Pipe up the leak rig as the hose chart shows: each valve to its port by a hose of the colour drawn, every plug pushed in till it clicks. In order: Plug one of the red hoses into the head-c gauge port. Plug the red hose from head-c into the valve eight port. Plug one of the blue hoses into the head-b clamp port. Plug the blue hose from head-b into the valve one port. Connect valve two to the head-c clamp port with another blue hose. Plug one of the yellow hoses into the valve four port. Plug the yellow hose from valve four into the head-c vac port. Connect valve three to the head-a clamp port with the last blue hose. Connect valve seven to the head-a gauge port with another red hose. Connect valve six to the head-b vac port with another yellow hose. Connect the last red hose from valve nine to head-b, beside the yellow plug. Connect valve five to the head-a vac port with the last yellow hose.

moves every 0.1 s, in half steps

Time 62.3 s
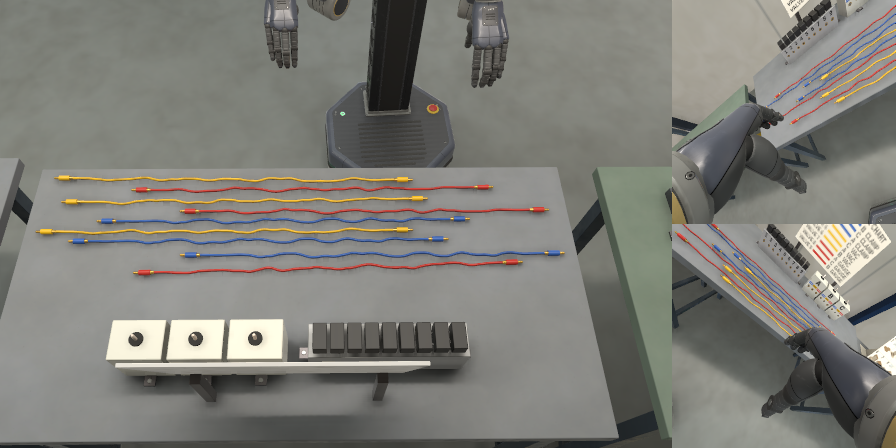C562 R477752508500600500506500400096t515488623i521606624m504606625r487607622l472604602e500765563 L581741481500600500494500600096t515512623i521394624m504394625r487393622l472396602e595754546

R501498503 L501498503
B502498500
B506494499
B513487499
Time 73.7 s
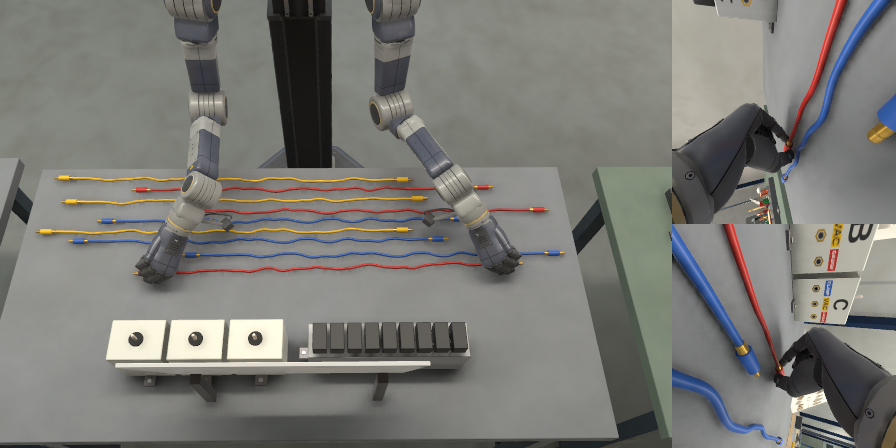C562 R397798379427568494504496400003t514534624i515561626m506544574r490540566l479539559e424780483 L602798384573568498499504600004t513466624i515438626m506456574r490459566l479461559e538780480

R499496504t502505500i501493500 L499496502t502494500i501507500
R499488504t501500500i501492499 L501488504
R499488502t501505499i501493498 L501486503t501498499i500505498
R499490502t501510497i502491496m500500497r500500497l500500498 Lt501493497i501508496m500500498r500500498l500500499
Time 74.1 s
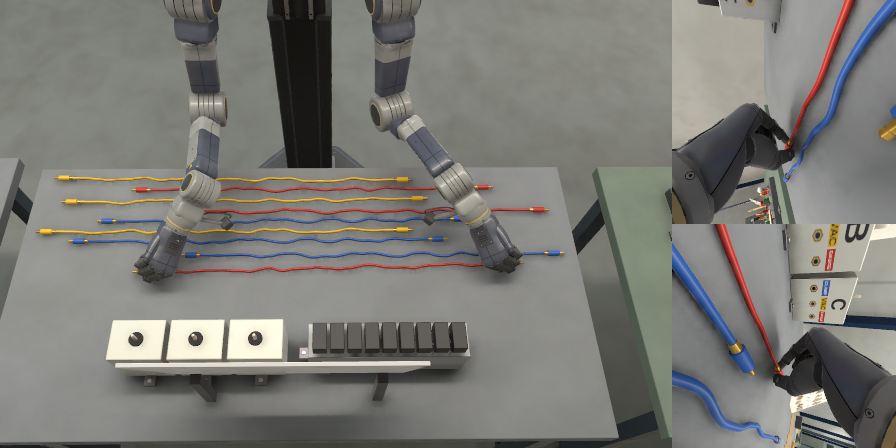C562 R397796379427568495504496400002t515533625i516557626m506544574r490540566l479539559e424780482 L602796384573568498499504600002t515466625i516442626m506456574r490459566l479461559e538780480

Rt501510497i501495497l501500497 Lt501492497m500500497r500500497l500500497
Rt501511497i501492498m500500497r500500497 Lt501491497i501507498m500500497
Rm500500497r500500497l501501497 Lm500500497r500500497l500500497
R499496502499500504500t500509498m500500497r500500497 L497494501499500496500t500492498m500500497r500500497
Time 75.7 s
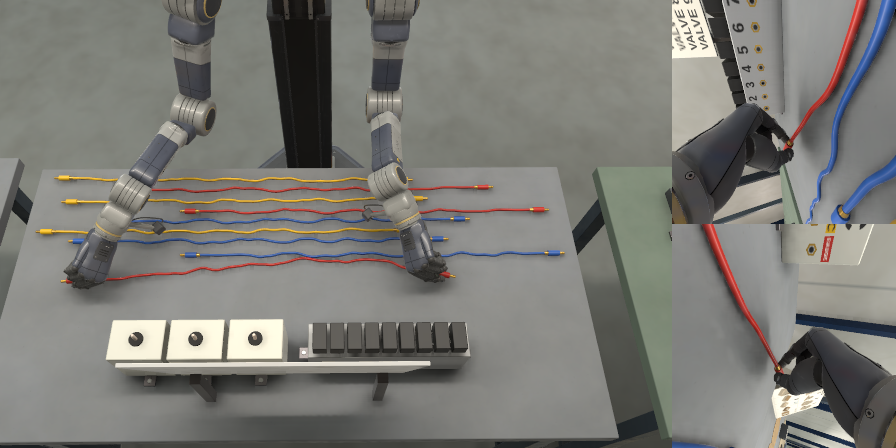C562 R359792371422561488513497401001t514535625i516557626m506545564r490542557l478542551e416778476 L560792374575561476527503596001t514465624i516441626m507455564r490457557l478458551e534781485

R477490480497488503500t502513496i502487496r500501499 L448492478498538499500t501492498i501509498
R491492484499488502500t501509497i501491497 L458492482498538499500t502490497i501510497m500500499
R498492487499486502500 L465492484499538497500t502492497i501508497
R506490487499484504500m500500501r500500501l501500501 L472494484499538497500t502490497i501510497l501499500
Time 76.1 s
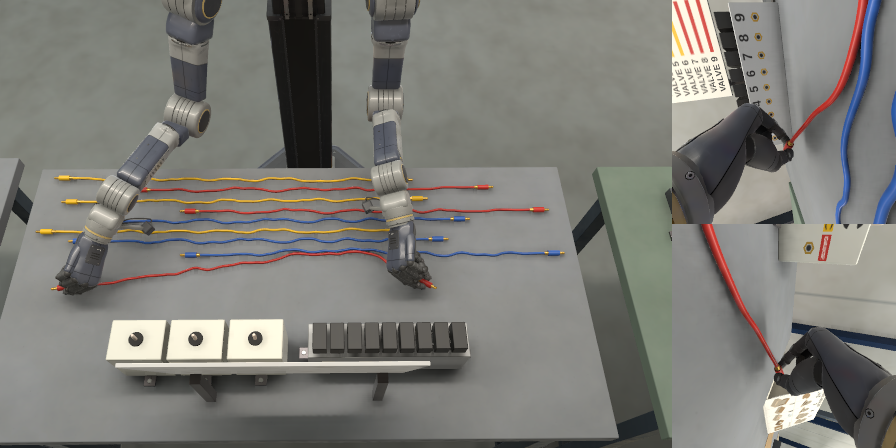C562 R357790367423560480523496403001t514535625i516557626m506545563r490543556l478542551e413776474 L550790369567560455554503584001t514465624i516442626m507455564r490457557l478459551e535781487

R513490487499482504500 L477494486498538499500t502488496i502511496
R518490489497478503500 L481492487498540499500t502486496i502512496
R520490492497476501500 L483492488498540499500t502485495i502514495
R522492492499472502500 L482492490496538499500t502483494i502515494
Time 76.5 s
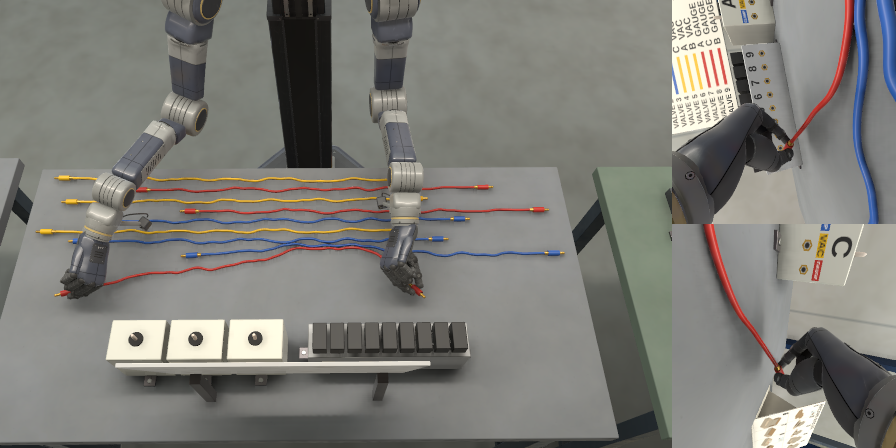C562 R361788364426558466539496408001t514535624i516557626m506545564r490543557l479542552e411776475 L545789365551558437576504565000t513464624i516443626m507455563r490457557l478458551e537781486

R522492492499468502500 L482492490496538499500t503484494
R520492496497466503500t502510497 L480490489499538497500r500500499
R520490496497464503500 L480490491499536497500t503485495i502513495m500500499
R522492499499462502500t502512496i502489496 L478492495496536499500t503484494i502515494
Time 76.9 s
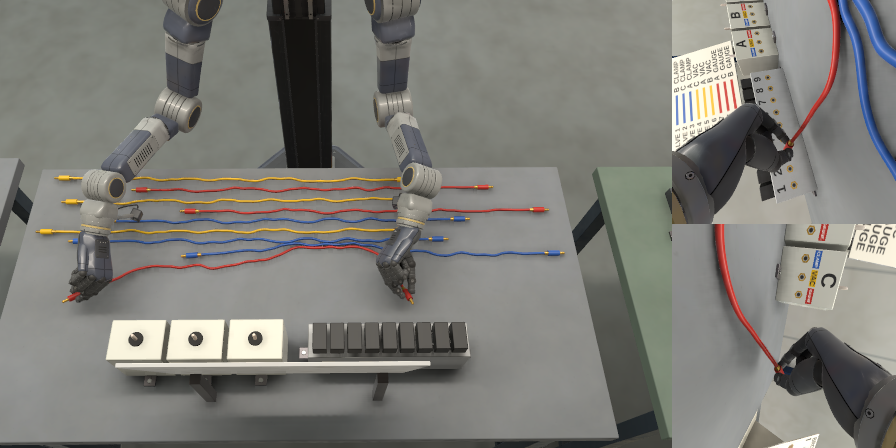C562 R366787362436556447561496421001t514535624i516557626m506545564r490543557l479542552e407776478 L540787362533556424591503542000t513464624i516442626m507455563r490457556l478458551e540780483

R519492500499460502500t502514496i502487496m500500499r500500499l500500499 L480494496496534501500i503515494
R519492500497460501500t502515495i502486495 L480494496497532501500t503489497i502510497l500500499
R517492499498462499500t502516495i503484494 L480494496498532499500t502493498i501506498
R519494500498462499500t502514495i503486494 L482492496498532499500m500500501l500501500
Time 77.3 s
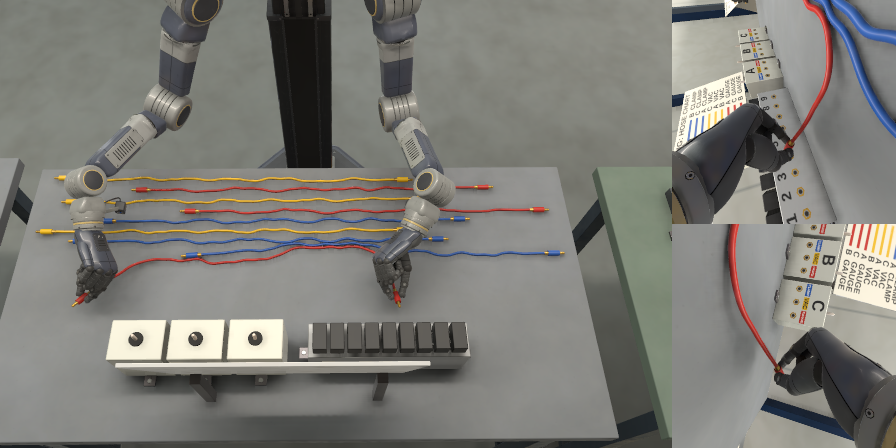C562 R371786361453555431581496442001t514535624i516557626m506545563r490543556l478542551e401774478 L534786361514554417598504519001t514464624i516442626m507455563r490457556l478458550e543779478

R519494500497462501500t502516495i503485494 L482492498498532499500r500500501
R518492502497462501500t502515495i501486495 L480494497498532499500t502493498l501500501
R518490502497462501500t502513496i501488496 L479494499497532501500
R520492503498462499500t502509498i501492498 L477494499499534502500
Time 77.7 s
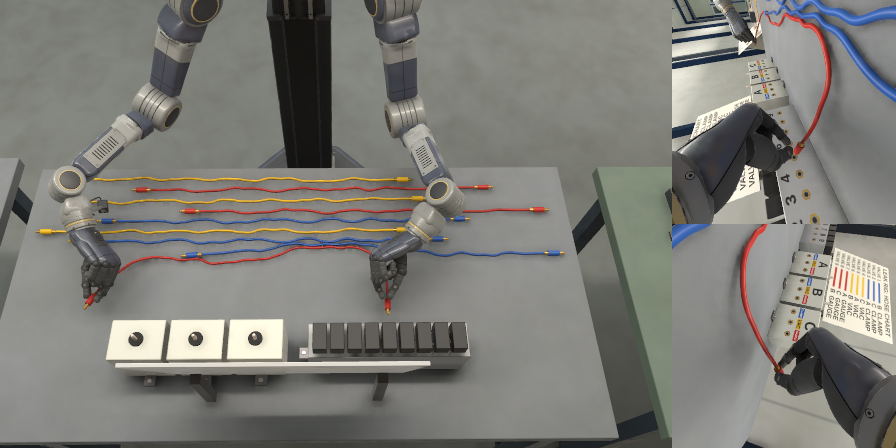C562 R375784360474553419595496468001t513536624i516557626m506545563r490543556l478542551e396771476 L529784360493553416600504494000t515460623i517447624m507455563r490457557l479458551e546776472

R520494503498462499500i502491497 L477494501499534502500i501505498m500500501
R523494501497462501500i501491497 L475494500498532499500t501497499i501504498
R501498503500502500500t502509497i501490496m500500501l500500501 L501498503500498500500t500501502i500500502m499501511r500502509l500503508
R491500503t502510497i501490497 Li499499502
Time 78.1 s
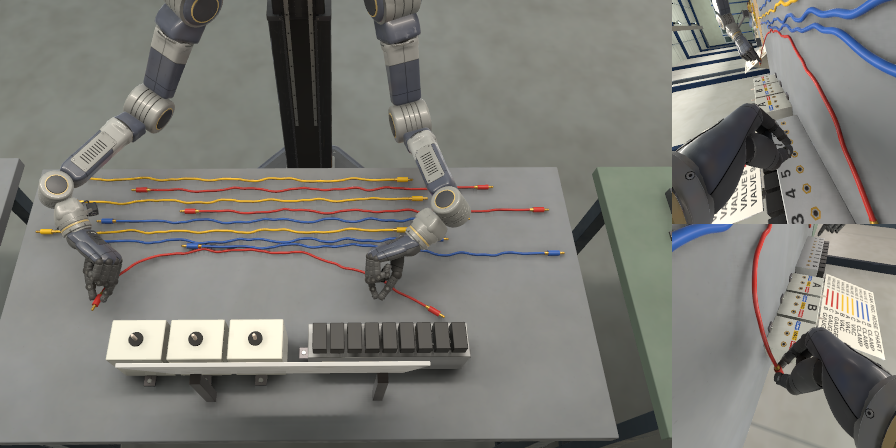C562 R378784360483553417597496478001t514535625i516557626m506545563r490543556l478542551e393768473 L526784360485553417599504485000t515460624i517446625m506457570r490459561l479461556e548774467

L509500505t500499501i500501501
Li500503500m500500502
Lt500495498i501506498m500500499l500499500
Lt501491497i502511496m501500497r500500497l501499498
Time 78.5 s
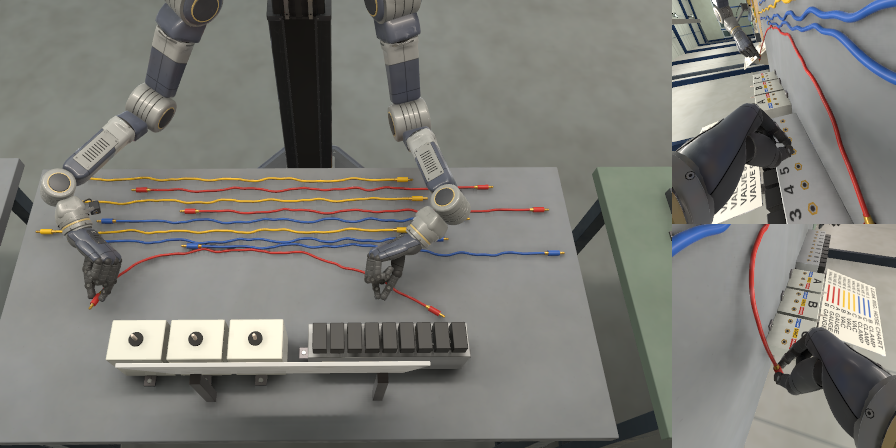C562 R377784360483552417597496477001t514536625i516557626m506545564r490543556l478542552e393768473 L527784360485553416599504485000t515460624i516448626m506457574r490459566l478461559e548774468

R504500499 Lt502485494i503516493l501499497
R511500499500498500500 Lt502485494m500500497r500500497
R520502496502492501500 Li502515494m500500497r500500497l501500498
R528504491503482499500 L501498503m500500497r500500497l500500498
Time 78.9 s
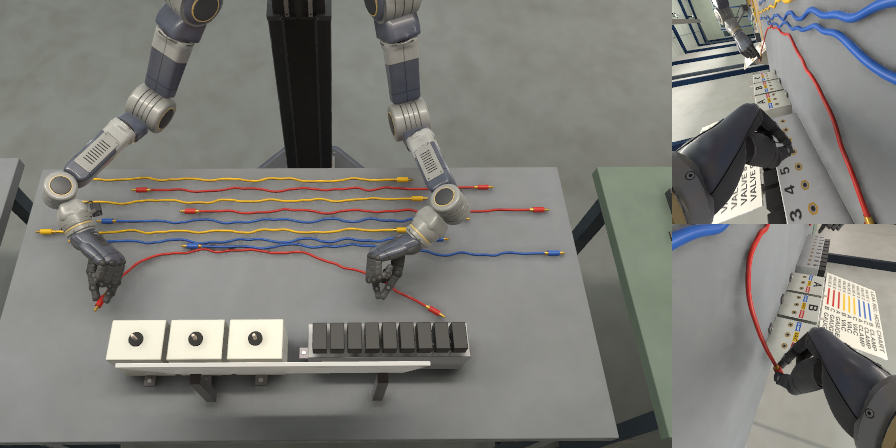C562 R379784359485553417598496480001t514536625i516557626m506545564r490543556l478542552e393768472 L527784360485553416599504485000t515458624i517449625m506456570r490459562l479460556e548774468

R534506486504474499500 Lm500500497l500500498
R539508484504466499500 Lm500500497r500500497l500500498
R544510483504464499500t501509497i502491497m500500501r500500501 Lm500500497l500499498
R544508483504466501500 Lm500500497r500499497l500499498
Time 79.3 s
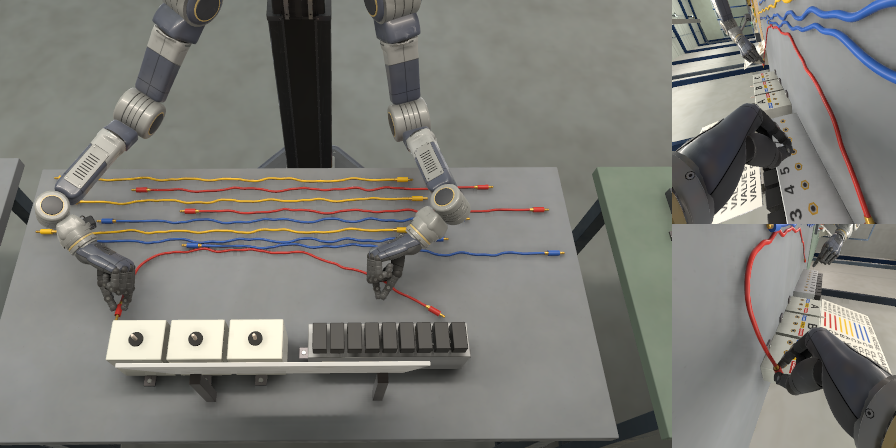C562 R388787355505556417600496503000t514536625i516557626m506545564r490543557l478542552e390762464 L527784360485553416599504485000t515458624i517449625m506456566r490459559l479460554e548774468

R540506486504476501500 Lm500500497l500499498
R535504489504490501500 Lm500499498l500499498
R527504494 Lm500499498r499499499
R516502497 Lm500499499l500499499
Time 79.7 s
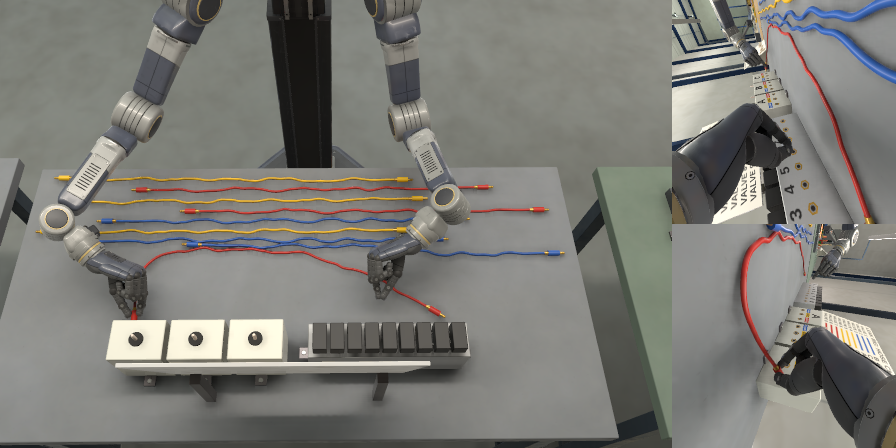C562 R396789352513558419599496513000t514535624i517557626m506545565r490543557l478542552e391758458 L527784360485553416599504485000t515458624i517449625m506455563r490458557l478458551e548774468

R508500501 Lr500499499
Lr500499499
hold
hold
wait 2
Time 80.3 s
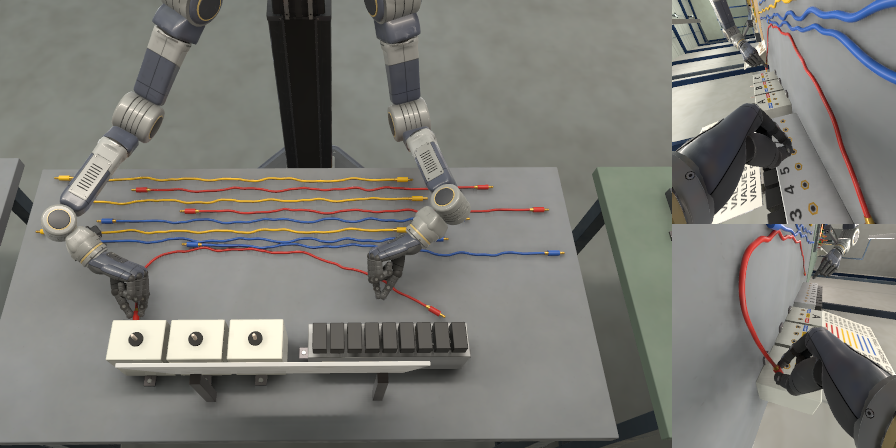C562 R397789352513558419599496513000t514536624i517557626m506545565r490543557l478542552e391758458 L527784360485553416599504485000t515458624i517449625m506455563r490457556l478458551e548774468

R502498501
hold
hold
hold
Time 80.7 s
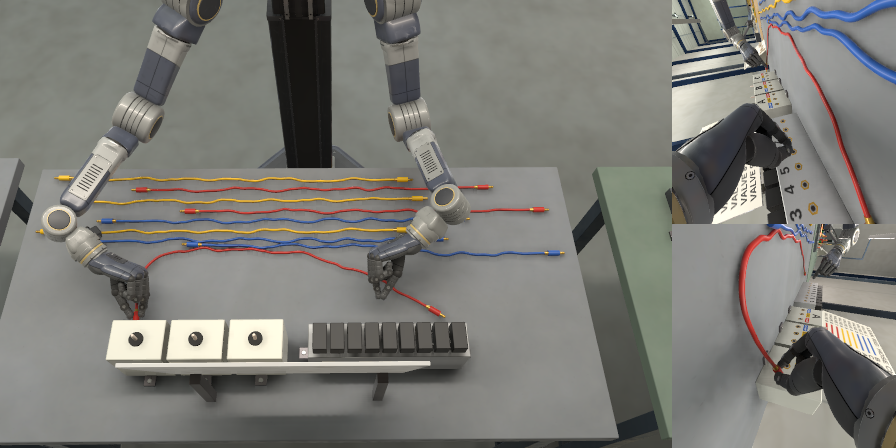C562 R397789352513558419599496513000t514536624i517557626m506545565r490543557l478542552e391758458 L527784360485553416599504485000t515458624i517449625m506455563r490457556l478458551e548774468

hold
hold
hold
hold
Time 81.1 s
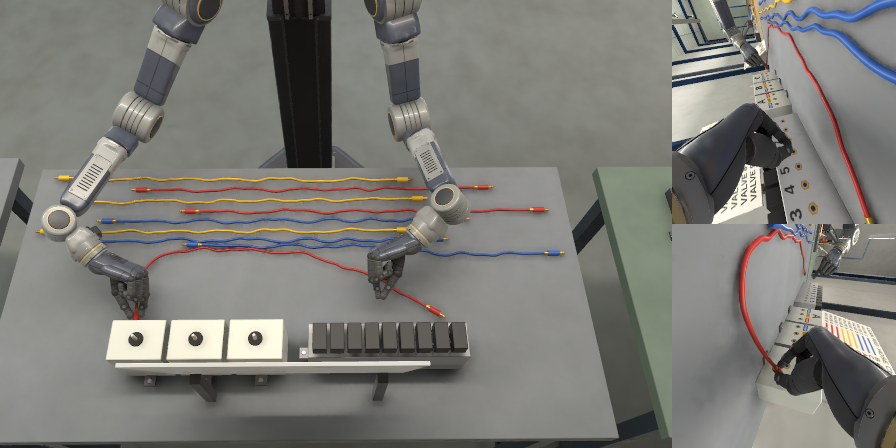C562 R397789352513558419599496513000t514536624i517557626m506545565r490543557l478542552e391758458 L527784360485553416599504485000t515458624i517449625m506455563r490457556l478458551e548774468

R501494503504506499500
R502490501506512500500t501505499i500495498
R504492499506514500500t501504499i500495498m500500499
R501498503500500500500t500499501i499500501m500499510r500497509l501497508
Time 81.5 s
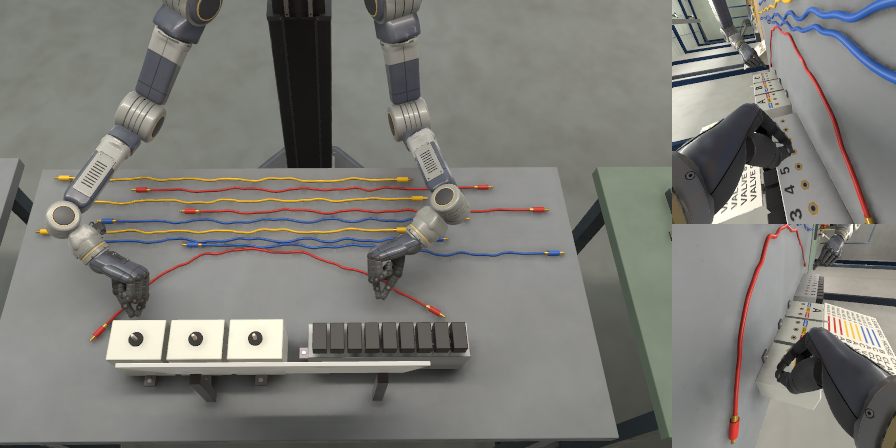C562 R397788352507561421600496506000t515540623i517552624m506545564r490543558l478541552e392760459 L527784360485553416599504485000t515458624i517449625m506455563r490457556l478458551e548774468

Rt500501501i500499501
Rt500502501
Rt500504501
Rt501504499i501495499m500500499r500501500l500501500
